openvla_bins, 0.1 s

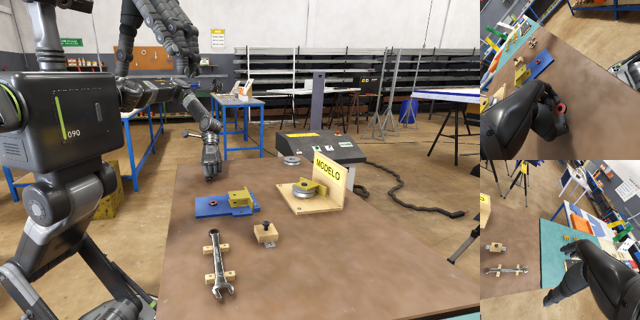R -116 -127 352, 1 95 32, 94 10 -33, 96, tips 15 -12 123, 21 106 124, 4 106 125, -13 107 122, -28 104 102. L -125 79 1012, 1 95 32, -9 -32 94, 10, tips 17 -29 106, 18 -64 108, 6 -44 68, -10 -40 61, -21 -40 55. Base. Camera 394, -1 -95 -32

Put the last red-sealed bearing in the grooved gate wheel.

128 128 128 128 128 128 255 128 128 128 128 128 128 128 128 128 128 128 128 128 128 128 128 121 126 128 128 128 0 128 128 128 128 128 128 128 128 127 128 128 127 128 128 128 128 128 128
